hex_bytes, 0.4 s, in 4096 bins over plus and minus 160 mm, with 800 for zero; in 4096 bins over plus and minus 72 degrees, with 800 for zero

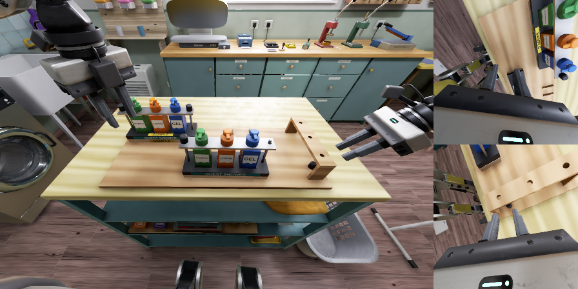R 348 293 261, -57 82 6, 20 7 98, 30. L -208 185 265, 0 100 0, 54 0 84, 32. Base. Head 5 46. Camera 396, 0 72 70, 100 0 0

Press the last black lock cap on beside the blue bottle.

77C88193086589F700BAFA856337267FC7FE646B46800800800800800
